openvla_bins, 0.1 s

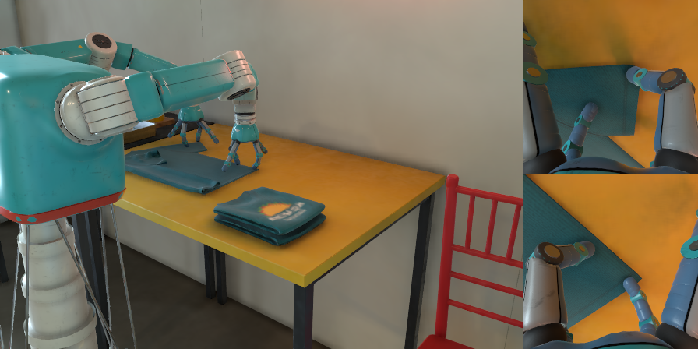R -47 -33 1550, 1 93 36, 80 21 -56, 48, tips 0 -31 123, 96 0 108, 0 30 123, -96 0 109. L -235 -113 1762, 1 93 36, 46 -32 83, 48, tips 0 31 123, 92 0 112, 0 -31 123, -96 0 108. Base. Camera 534, -1 -93 -36

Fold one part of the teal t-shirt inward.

128 128 128 128 128 128 97 128 128 128 128 128 128 128 128 128 128 128 128 128 129 129 128 128 128 97 128 128 128 128 128 128 128 128 128 128 128 128 128 128 128
